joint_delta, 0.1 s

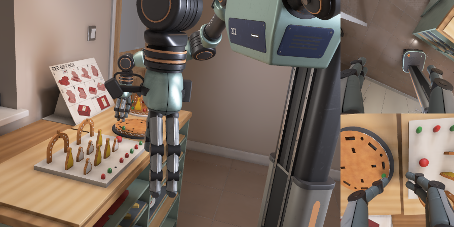R joints -6 53 72 56 -74 -77, 366 -596 114, 0 0 -100, 47 88 0, 37, tips 0 -28 146, 12 26 147, -12 26 147. L joints -33 137 127 -73 37 -47, 386 343 344, 0 0 -100, 0 -100 0, 126, tips 0 75 145, 12 -74 147, -12 -74 147. Torso joints 896. Base. Camera 478 825 573, -21 -93 -29, -98 19 10

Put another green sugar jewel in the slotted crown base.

R476484611469460593499t500500500i500500500m500500500 L499501499502499499500 B500500500
